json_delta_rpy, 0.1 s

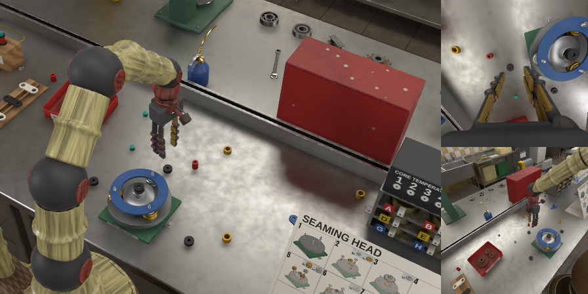R 547 215 146, -1 0 -100, -100 0 1, 46. Base. Camera -287 -689 1467, 52 44 -73, 68 -73 5

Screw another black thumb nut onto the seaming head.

{"arm": {"position": {"x": 2.8, "y": 2.3, "z": -20.9}, "rotation": {"roll": 0.4, "pitch": 0.0, "yaw": 6.8}}}
